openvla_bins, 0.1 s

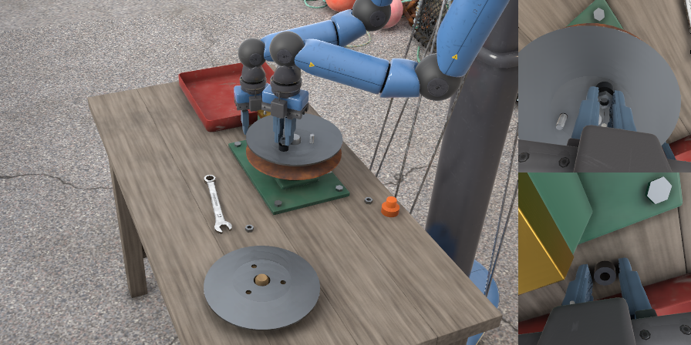R -16 -123 1844, 0 81 58, -98 11 -16, 33. L 58 -82 1566, -1 81 59, -90 -26 34, 16. Base. Camera 994, 1 -81 -58

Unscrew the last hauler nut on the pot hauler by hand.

128 128 128 128 128 128 90 128 128 127 128 92 102 0 128 128 128
